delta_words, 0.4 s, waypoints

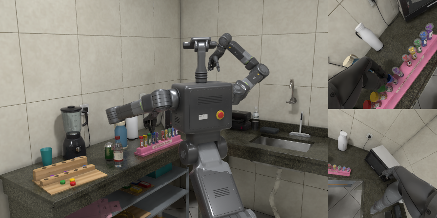R 339 142 2079, 0 100 0, -40 0 92, 96, tips 15 -12 123, 21 106 124, 4 106 125, -13 107 122, -28 104 102. L -86 540 1977, 0 100 0, 48 0 -88, 0, tips 15 -40 125, 24 -50 126, 7 -51 126, -10 -40 66, -22 -39 59. Base. Camera 681, 0 19 98, 100 1 0

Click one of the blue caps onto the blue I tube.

R right 1 near 1 L down 18 near 6 tipaway 0t504469484i495515493m498514491r500500495l501500496 B500500500
